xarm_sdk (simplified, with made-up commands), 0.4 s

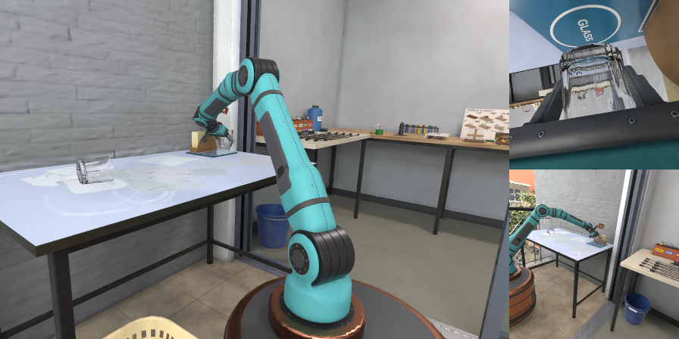R 826 -633 823, -4 -81 -58, 100 -4 0, 78. Base. Camera -153 741 1015, 49 -85 -20, -86 -50 4
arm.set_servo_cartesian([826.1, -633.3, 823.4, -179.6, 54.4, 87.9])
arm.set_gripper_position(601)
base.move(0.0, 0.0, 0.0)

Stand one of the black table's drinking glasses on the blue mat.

arm.set_servo_cartesian([829.8, -630.2, 792.1, -179.4, 54.4, 88.0])
arm.set_gripper_position(732)
base.move(0.1, -0.1, 0.0)
